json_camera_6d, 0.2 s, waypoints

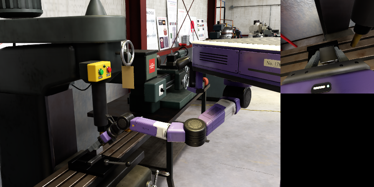R -247 286 1513, -67 57 47, 43 -22 88, 59. Camera 720, -3 -97 -23
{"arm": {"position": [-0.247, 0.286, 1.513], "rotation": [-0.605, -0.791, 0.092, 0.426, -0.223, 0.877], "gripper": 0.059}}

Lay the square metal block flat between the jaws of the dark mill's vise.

{"arm": {"position": [-0.272, 0.290, 1.507], "rotation": [-0.602, -0.793, 0.092, 0.421, -0.218, 0.880], "gripper": 0.049}}
